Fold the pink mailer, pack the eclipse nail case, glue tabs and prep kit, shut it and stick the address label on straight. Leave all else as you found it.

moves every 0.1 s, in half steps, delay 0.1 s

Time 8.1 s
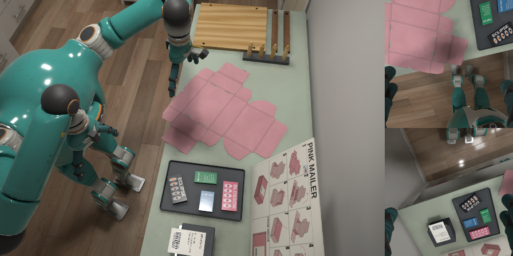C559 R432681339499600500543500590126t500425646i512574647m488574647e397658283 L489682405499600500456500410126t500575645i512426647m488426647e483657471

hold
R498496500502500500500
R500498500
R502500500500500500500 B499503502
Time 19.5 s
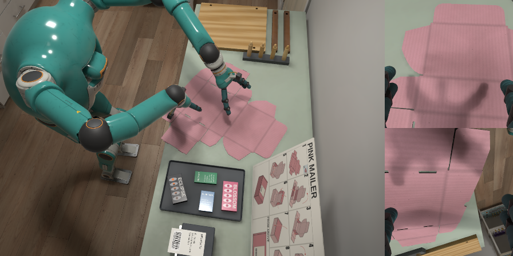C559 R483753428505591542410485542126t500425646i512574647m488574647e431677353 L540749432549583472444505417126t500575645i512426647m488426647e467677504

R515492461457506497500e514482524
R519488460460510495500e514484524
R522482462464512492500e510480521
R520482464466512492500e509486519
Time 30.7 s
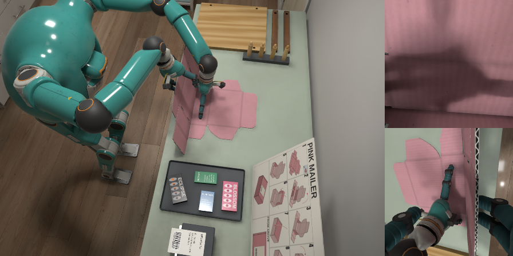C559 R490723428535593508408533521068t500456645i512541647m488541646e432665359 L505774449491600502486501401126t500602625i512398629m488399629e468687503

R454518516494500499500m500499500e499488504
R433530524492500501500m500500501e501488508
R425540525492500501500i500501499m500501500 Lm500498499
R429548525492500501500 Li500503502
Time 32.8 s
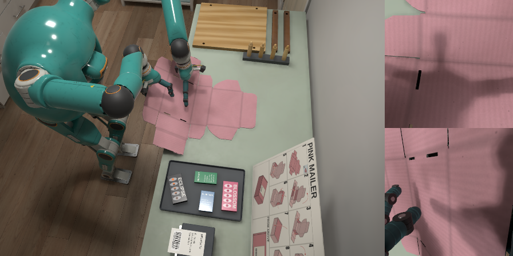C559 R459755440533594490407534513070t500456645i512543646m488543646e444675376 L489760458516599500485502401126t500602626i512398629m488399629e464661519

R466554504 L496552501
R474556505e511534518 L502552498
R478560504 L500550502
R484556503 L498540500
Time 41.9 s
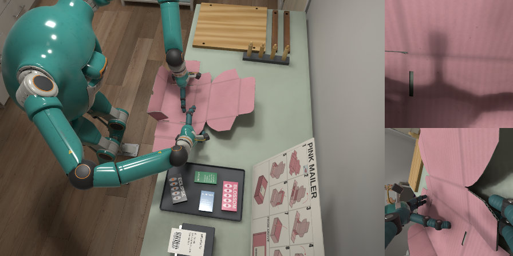C559 R495753410526545585520584450101t500441645i512558647m488560647e410713336 L488774458518598499486502401126t500602625i512398629m488397628e467669516

R482450560503500518500m500498500e516458499
R501466575505500519500
R518494580505498519500m500496500
R531518574503500518500i500499500
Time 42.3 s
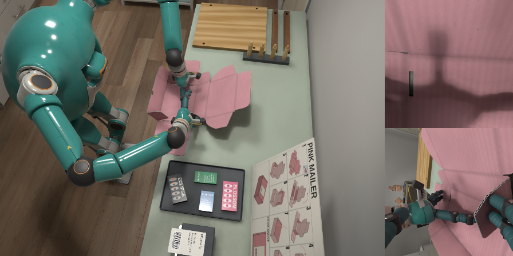C559 R493745425519546587508587452101t500441645i512559647m488558647e417707340 L488774458518598499486502401126t500602625i512398629m488398628e467669515

R534536557503500516500m500499500
R533542535502500514500m500501500
R521530517
hold
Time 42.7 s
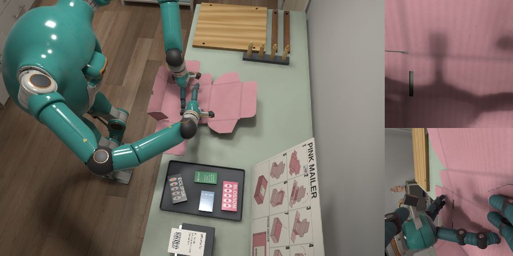C559 R499752434515547587500588453100t500441645i512558647m488558647e426712349 L488774458518598499486502401126t500602625i512398629m488397628e467669515

hold
Ri500500499
hold
hold
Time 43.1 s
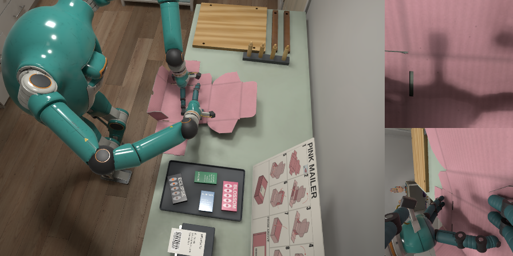C559 R499752434515547587500588453100t500441645i512556646m488558647e425712349 L488774458518598499486502401126t500602625i512398629m488398628e467669515

Ri500502500
hold
R504502499 Lt500494504
Ri500502500
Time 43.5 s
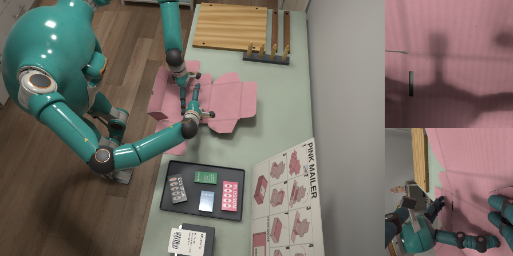C559 R499752434515547587500588453100t500441645i512557646m488558647e425712349 L488774458518598499486502401126t500602625i512398629m488398628e467669515

Ri500502500
hold
Ri500502500 Lt500495504
hold
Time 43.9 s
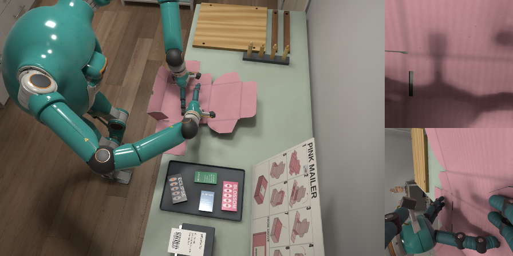C559 R499752434515547587500588453100t500441645i512558647m488558647e426712349 L488774458518598499486501401126t500602625i512398629m488397628e467669515

R499492492
R488472478500500498500
R476460457495500495500
R464466433487500496500 Lm500507506
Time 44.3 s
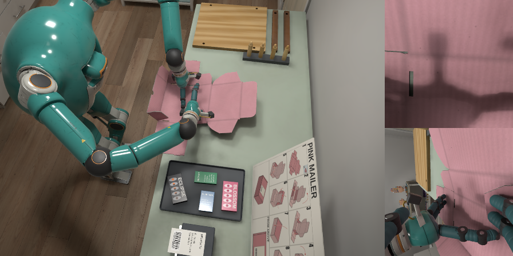C559 R496747429516548586502587451101t500441645i512559647m488558647e422708344 L488774458518598499486501401126t500602625i512398629m488397628e467669515

R454482423470500503500i500499500
R440502435447500520500 Lm500508506
R435520455430504527500
R438532472420510518500e515402514
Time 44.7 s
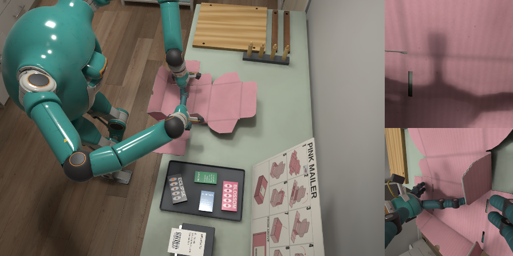C559 R484747414511577563493563423101t500441645i512558647m488558647e416690337 L488774458518598499486501401126t500602625i512398629m488397628e467669516

R445542489416512505500
R454550506417510490500
R468560514428508482500 Lm500509507
R480572514448506483500 Lt500496505
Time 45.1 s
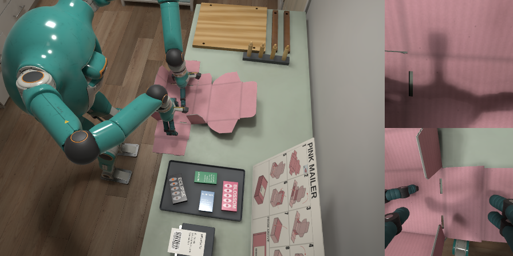C559 R473759412520598507488510401101t500441645i512558647m488558647e425678346 L488774458518598499486501401126t500602625i512398629m488397628e467669516

R490574510470504489500
R497562505487502496500 Lt500495505
R502540500 L495508509
L497482517
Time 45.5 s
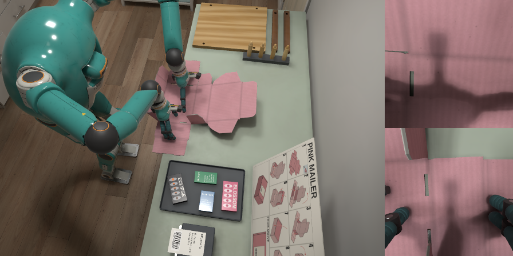C559 R472769413526596493486496401101t500441645i512558647m488560646e432684353 L488774459518598499486501401126t500602626i512398629m488399629e467668516

R499520496m500498501 L500470520t500495503
L504476509t500499499m500501500
Rm500497502 Lt500503497m500494496
Lt500505496m500493494
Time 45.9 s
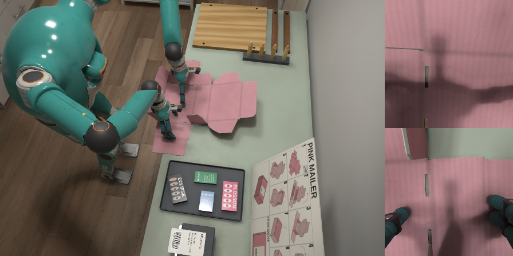C559 R472769413526596493486496401101t500441645i512558647m488560646e432684353 L488769461517598500485502401126t500598628i512398629m488403633e466665519

hold
Rm500496502 Lm500497498
Rt500500501
L504504499
Rm500496502
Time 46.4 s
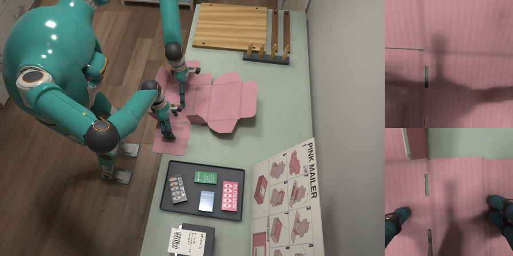C559 R472769413525596493486496401101t500441645i512558647m488559646e432684353 L488769461517598500485503401126t500602626i512398629m488397628e466665519

Rm500495502
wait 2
Rt500501500 L492466536482502511500t500492507i500509505m500509505e488476579
Rm500495501 L479434575461504523500t500488510i500513508m500514508e470470664
Rm500495501 L469434591450504529500t500488510i500513509e450492698
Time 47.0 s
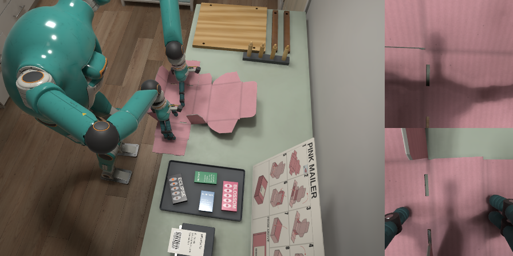C559 R472769413525596492486496401101t500440645i512558647m488559647e432683353 L486762469510599486484488402126t500596631i512406634m488405634e463662536

L459450589445504534500t500488509i500512508m500510506
L450458576441506537500t500489508i500513508m500513508
Rm500494502 L438468564438506537500t500489508i500513508m500511508
L432472551436506538500t500489507i500512506m500510507
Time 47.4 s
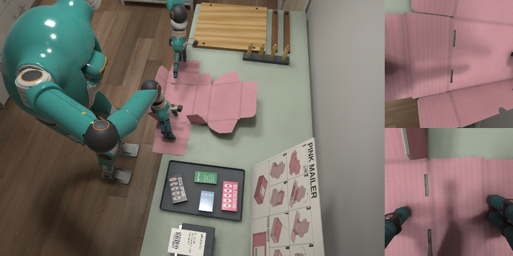C559 R472769413525596493486496401101t500440645i512558647m488559646e432683353 L476753483488586451488450414126t500584640i512418642m488417641e446671573

Rm500493502 L430476543437506535500t500488504i500511504m500511505
L440482531446504530500t500489502i500511502m500513503
L453486522457504524500t500493500i500513500m500512501
Rt500502501 L474492513475502517500i500511500m500512500
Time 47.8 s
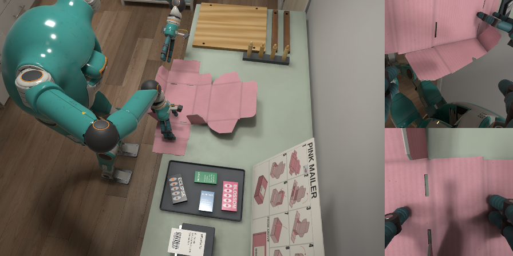C559 R472769413525596492486496401101t500440645i512558647m488559646e432683353 L461747491470554421502418443120t500570646i512433647m488431647e434680586

Rm500492502 Lt500497499i500503499m500509499
L502500500t500491500i500503500m500504500
Lt500497501
Lt500491502i500511501m500508501
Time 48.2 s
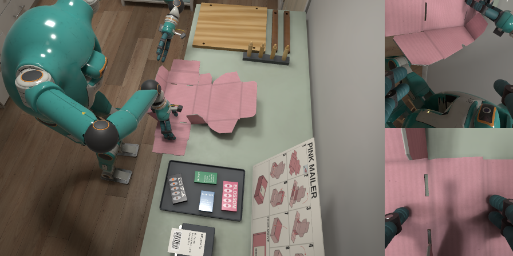C559 R472769413525596493486496401101t500440645i512558647m488559646e432683353 L459746492467546418505414450105t500563646i512441647m488441647e433681586

Rm500492502 Lt500497500i500501500m500501500
Lt500498500i500501500m500501500
Rt500503501 L497520496500502500500t500502498i500496499m500497499
Rm500491502 L492546491t500500499e520516488
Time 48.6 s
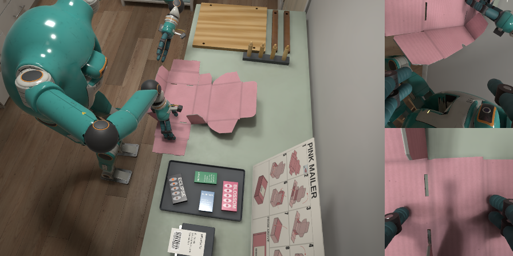C559 R472769413525596493486496401101t500440645i512558647m488559646e432683353 L459746492467546418505414450098t500559646i512445647m488444647e434682586

L491552473
L492540453
L509512450500500498500
L533482460499500494500
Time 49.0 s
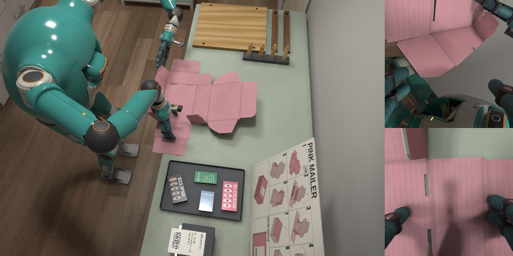C559 R472769413525596493486496401101t500440646i512558647m488559646e432684353 L457756485466546418505414450100t500559646i512442646m488442646e441686581

Rm500490502 L548462461498500490500
L551456454496500489500
L538464440496500489500
Rt500503500 L519476426496500489500i500503501e534494464
